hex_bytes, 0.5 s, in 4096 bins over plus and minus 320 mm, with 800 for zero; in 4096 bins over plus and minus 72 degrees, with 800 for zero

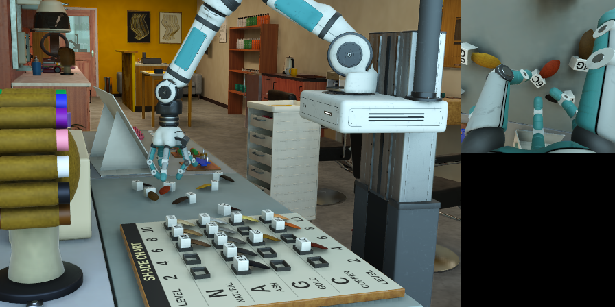R -179 381 1697, 0 100 0, -94 0 34, 46, tips 0 -31 146, 113 -37 129, 18 25 146, -18 25 146, -113 -37 129. Base. Camera 433, 0 18 98, 100 -2 0

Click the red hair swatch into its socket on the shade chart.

7FE7FE88A800800800CEE80082A8008008008007E37DB7FF8197E2803800800800800800800
